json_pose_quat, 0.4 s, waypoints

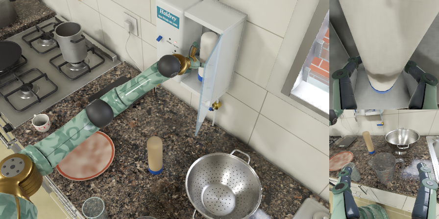R 303 -99 292, 43 85 -31, 88 -47 -7, 83, tips 0 -50 96, 0 49 97. L 560 551 361, 74 58 -34, 62 -79 0, 44, tips 0 27 96, 0 -27 96. Camera 411 -214 1010, 1 65 -76, 100 -1 0
{"right": {"position": [0.303, -0.099, 0.292], "rotation": [0.327, -0.704, -0.398, -0.489], "gripper": 0.083, "thumb": [0.000, -0.050, 0.096], "index": [0.000, 0.049, 0.097]}, "left": {"position": [0.560, 0.551, 0.361], "rotation": [0.188, -0.774, -0.266, -0.544], "gripper": 0.044, "thumb": [0.000, 0.027, 0.096], "index": [0.000, -0.027, 0.096]}}

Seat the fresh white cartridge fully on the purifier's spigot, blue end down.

{"right": {"position": [0.304, -0.099, 0.292]}, "left": {"position": [0.559, 0.550, 0.349], "gripper": 0.030, "thumb": [0.000, -0.006, 0.082], "index": [0.000, 0.018, 0.069]}}
